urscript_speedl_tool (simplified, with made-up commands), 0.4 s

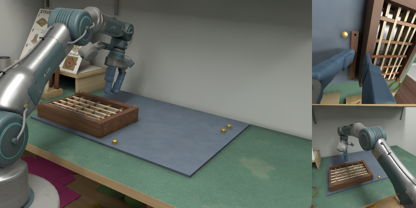R -171 410 1350, -18 96 -20, -65 -27 -71, 26. Base. Camera 506, 2 32 95, 100 -6 0

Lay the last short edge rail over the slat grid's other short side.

speedl(in_tool([-0.037, -0.042, 0.069, -0.05, 0.09, -0.30]), a=5)
rq_move(181)
set_base([0.000, 0.000, 0.000])
